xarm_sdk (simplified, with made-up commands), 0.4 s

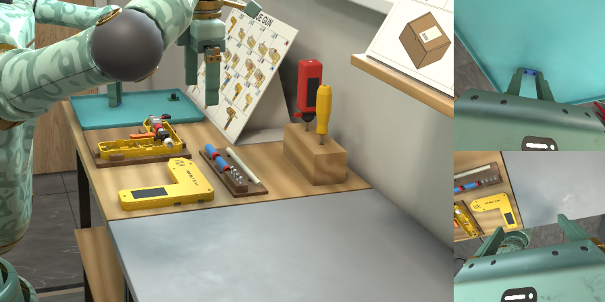R 440 -262 261, 0 1 -100, 0 -100 -1, 110. L 421 469 18, 0 1 -100, -53 -85 -1, 28. Base. Camera 95 -1418 616, 30 88 -36, 95 -32 2
right.set_servo_cartesian([440.4, -262.3, 261.1, -179.6, -0.1, 0.1])
right.set_gripper_position(850)
left.set_servo_cartesian([420.8, 469.2, 17.8, -179.7, 0.3, -31.8])
left.set_gripper_position(213)
base.move(0.0, 0.0, 0.0)

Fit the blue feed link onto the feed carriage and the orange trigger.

left.set_servo_cartesian([421.2, 455.5, 71.3, -179.7, 0.2, -28.9])
left.set_gripper_position(201)
base.move(0.2, -0.1, 0.0)
